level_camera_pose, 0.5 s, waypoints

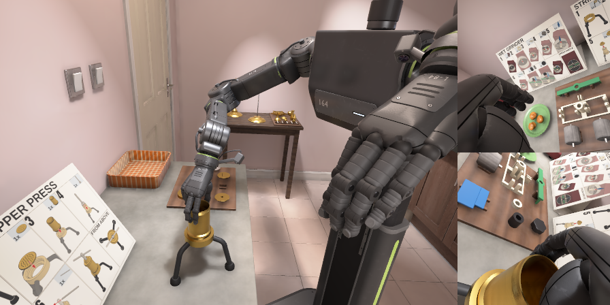R -57 422 580, 0 100 3, -41 2 -91, 62, tips 10 2 104, 20 76 105, 5 77 105, -8 34 53, -17 33 48. L 139 136 214, 0 100 0, 91 0 42, 81, tips 13 10 103, 18 -89 104, 3 -90 105, -11 -90 102, -24 -88 86. Base. Camera 599, 2 40 92, 100 -4 0
R486605395500600503459502409062t500500500i500500500m500500500r500500500l500500500 L535534303500600500591500542081t500500500i500500500m500500500r500500500l500500500 B500500500

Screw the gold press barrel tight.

R485605395499600501571501429054t502505500i500496500m500495500r499500503l500500503
